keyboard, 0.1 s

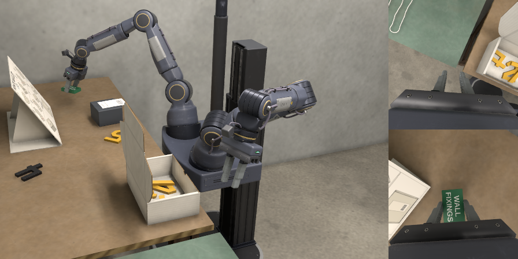R -569 761 2021, -37 91 18, 44 0 90, 48. L 115 663 1065, -25 94 -23, -67 0 75, 30. Base. Camera 844, 1 43 90, 100 -2 0

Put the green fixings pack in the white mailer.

R> d5 r12 s2 x6
